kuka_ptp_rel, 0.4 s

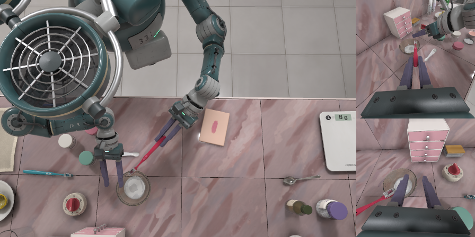R joints 43 77 -71 133 10 -90 -66, 354 -387 94, 61 -55 -57, -72 -68 -12, 38. L joints 59 0 -55 72 81 -61 142, 371 -182 156, 0 -85 -53, -100 0 0, 13. Torso joints 572. Camera 513 -226 1012, -18 15 -97, 70 72 -2

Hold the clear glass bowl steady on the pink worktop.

R: PTP_REL {A1 0.23, A2 -0.02, A3 0.26, A4 0.16, A5 0.59, A6 -0.49, A7 0.06}
L: PTP_REL {A1 7.60, A2 -10.25, A3 -7.14, A4 -7.62, A5 -11.87, A6 3.47, A7 20.28}
L: GRIP(7.8)
SET_torso({t1 -1.4})
